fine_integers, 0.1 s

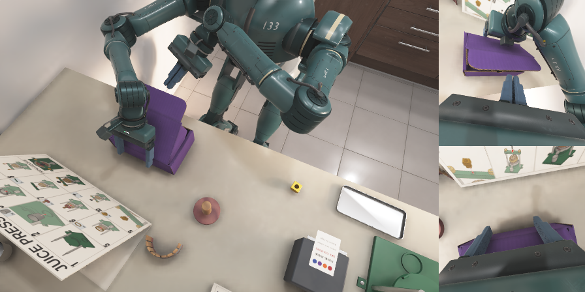R 601 -86 924, 41 8 -91, 15 -99 -2, 88. L 399 -92 1045, 66 -34 -68, -15 -94 32, 2. Base. Camera 714 274 1604, -37 -23 -90, -56 83 2
60075,-8598,92391,-30127,-2213,-6511,8817,39866,-9238,104523,25883,-382,10227,234,0,0,0

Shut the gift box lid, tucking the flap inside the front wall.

60202,-8586,91715,-30094,-2212,-6583,8817,39883,-9250,104514,25891,-384,10214,617,4,13,1
